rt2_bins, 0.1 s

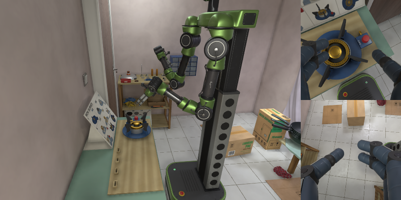R 152 -577 382, -65 -13 -75, -19 98 0, 22, tips 0 -20 145, 12 19 146, -12 19 147. L 465 -43 247, 52 -32 -79, -52 -86 0, 69, tips 0 44 145, 12 -43 146, -12 -43 147. Base. Camera 524 1149 784, -9 -91 -40, -99 10 0

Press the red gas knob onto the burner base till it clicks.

1 128 128 128 128 128 128 210 128 128 128 128 128 128 128 128 128 128 128 128 128 128 128 114 128 128 128 128 128 128 128 128 128 128 128 128
